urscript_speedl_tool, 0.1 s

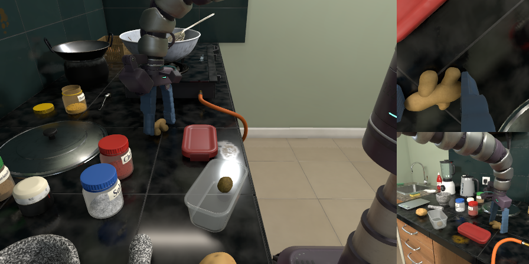R -146 394 682, -10 98 -18, -50 -20 -84, 88. Camera 1236, 0 51 86, 100 0 0

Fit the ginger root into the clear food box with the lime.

speedl(in_tool([-0.002, 0.010, -0.056, 0.00, 0.00, 0.00]), a=5)
rq_move(77)
